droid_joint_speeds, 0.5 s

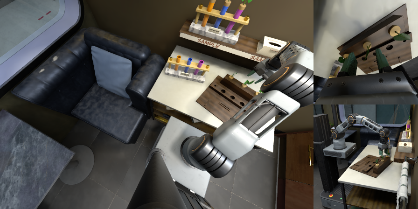R joints 16 48 64 0 68 20, 620 -157 163, 0 1 -100, -59 -81 0, 50. Torso joints 499. Base. Camera -10 192 701, 33 17 -93, 47 -88 0

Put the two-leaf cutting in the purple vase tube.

[0.02, 0.08, 0.02, 0.00, -0.11, 0.16, 0.47, 0.000, 0.000, 0.000, 0.000]
